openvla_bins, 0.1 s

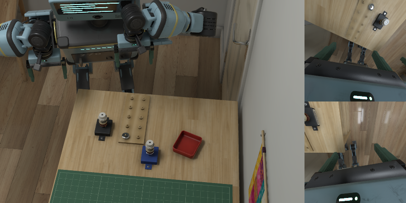R -388 -94 1905, -1 65 76, -99 9 -9, 110. L -65 -145 1852, -1 65 76, -99 9 -9, 110. Base. Camera 1560, 1 -65 -76

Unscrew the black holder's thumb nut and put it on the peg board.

128 128 128 128 128 128 255 123 134 128 128 125 124 162 128 128 128
